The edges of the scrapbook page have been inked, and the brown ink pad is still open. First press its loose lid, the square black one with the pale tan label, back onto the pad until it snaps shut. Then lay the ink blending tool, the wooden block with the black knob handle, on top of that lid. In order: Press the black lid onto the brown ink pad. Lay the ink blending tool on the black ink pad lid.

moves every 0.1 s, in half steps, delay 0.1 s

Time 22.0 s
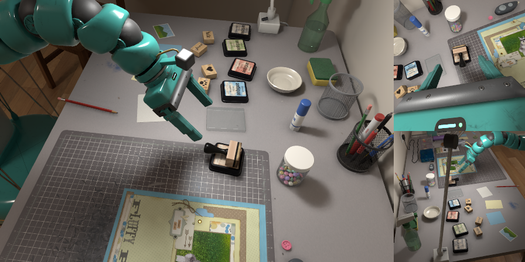C551 R510614351565574483475500403086e414579366

hold
hold
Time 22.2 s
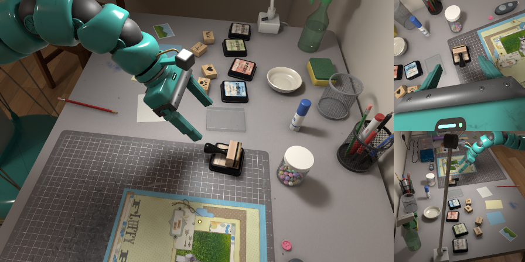C551 R510614351565574483475500403086e414579366

hold
hold
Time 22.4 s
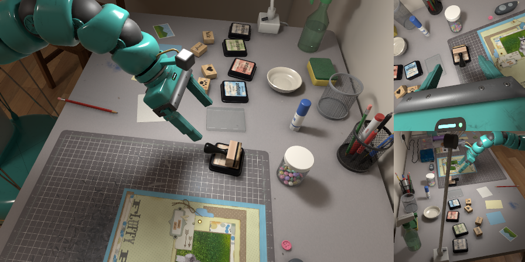C551 R510614351565574483475500403086e414579366

hold
hold
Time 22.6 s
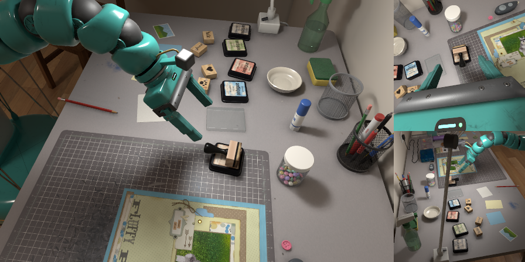C551 R510614351565574483475500403086e414579366

done
